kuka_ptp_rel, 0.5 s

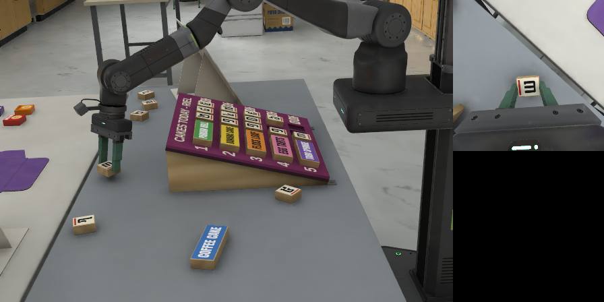R joints -22 79 32 6 58 153, 793 249 839, 15 15 -98, 72 -69 0, 45. Torso joints 531. Base. Camera 461 1640 1424, 2 -93 -38, -100 0 -5

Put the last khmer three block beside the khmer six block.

PTP_REL {A1 -0.07, A2 -14.62, A3 12.97, A4 -0.19, A5 0.78, A6 -7.56}
GRIP(34.2)
